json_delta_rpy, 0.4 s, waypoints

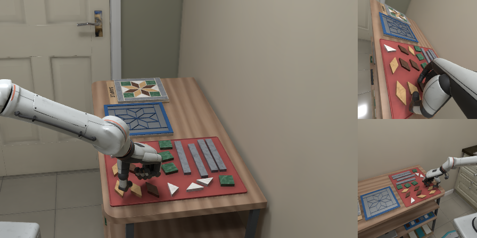R 472 268 35, 0 0 -100, 57 82 0, 18, tips 24 39 155, 24 94 157, 9 62 106, -14 57 94, -30 55 85. Base. Camera 548 -777 891, 4 86 -50, 100 -1 6

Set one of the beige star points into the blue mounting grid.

{"arm": {"position": {"x": -0.3, "y": 0.6, "z": -26.1}, "rotation": {"roll": 0.0, "pitch": 0.0, "yaw": 0.5}, "thumb": {"thumb_x": -0.3, "thumb_y": 0.1, "thumb_z": 0.2}, "index": {"index_x": 0.0, "index_y": -0.2, "index_z": 0.0}, "middle": {"middle_x": -0.2, "middle_y": 0.1, "middle_z": 0.4}, "ring": {"ring_x": -0.9, "ring_y": 0.1, "ring_z": -0.3}, "little": {"little_x": 0.3, "little_y": 0.0, "little_z": 0.1}}, "base": {"forward": 0.0, "left": -0.2, "turn_left": 0.0}}
